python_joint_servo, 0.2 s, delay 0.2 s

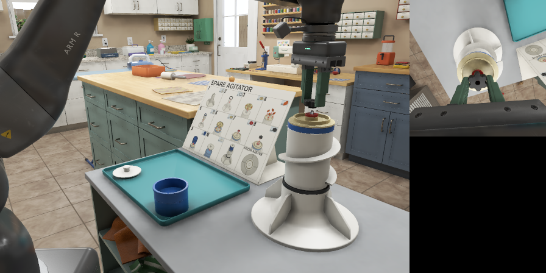R joints 55 46 49 0 85 -166, 369 -557 298, 0 0 -100, 93 36 0, 33. Torso joints 453. Base. Camera -296 -319 437, 95 0 -31, -1 -100 -2
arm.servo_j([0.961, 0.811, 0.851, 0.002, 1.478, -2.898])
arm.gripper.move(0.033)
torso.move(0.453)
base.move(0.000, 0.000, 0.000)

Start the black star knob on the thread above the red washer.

arm.servo_j([0.961, 0.817, 0.864, 0.002, 1.460, -2.898])
arm.gripper.move(0.027)
